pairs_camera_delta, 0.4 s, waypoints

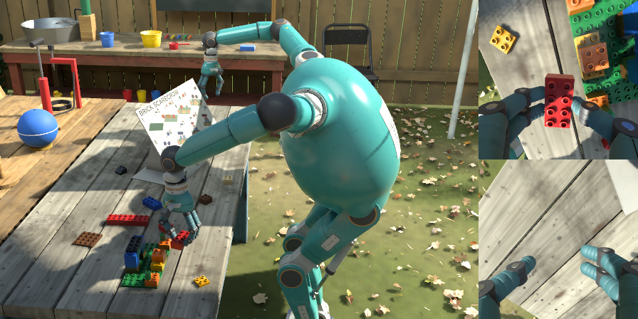R -124 -289 2323, -1 90 43, -76 27 -59, 54, tips 0 -36 146, 12 35 147, -12 35 146. L -159 213 1446, 3 91 41, -92 -13 36, 25, tips 0 22 144, 12 -21 146, -12 -21 146. Base. Camera 887, 0 -90 -43

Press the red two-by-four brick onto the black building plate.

R: position x=+0 y=+0 z=+0 grip=-1 thumb thumb_x=+0 thumb_y=+0 thumb_z=+0 index index_x=+0 index_y=+0 index_z=+0 middle middle_x=+0 middle_y=+0 middle_z=+0 | L: position x=-80 y=-24 z=-31 rotation rx=+0.1 ry=-10.8 rz=-5.5 grip=-15 thumb thumb_x=+0 thumb_y=-25 thumb_z=-11 index index_x=+0 index_y=+19 index_z=-7 middle middle_x=+0 middle_y=+19 middle_z=-7 | base forward=+0 left=+0 turn_left=+0.0
